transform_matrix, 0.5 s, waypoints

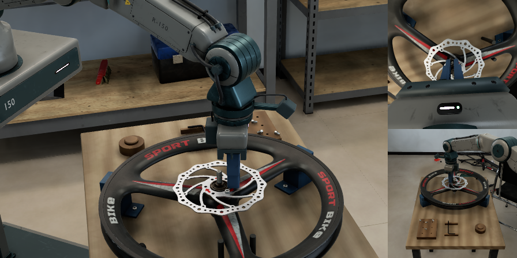R 742 -167 108, -1 -1 -100, 34 -94 0, 7. Camera 1099 -1018 745, -39 77 -50, 90 42 -5
matrix: 0.942 0.335 -0.007 0.742 0.335 -0.942 -0.006 -0.167 -0.008 0.003 -1.000 0.108; gripper: 0.007

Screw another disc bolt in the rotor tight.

matrix: 0.907 0.422 -0.002 0.742 0.422 -0.907 -0.008 -0.167 -0.005 0.007 -1.000 0.108; gripper: 0.022
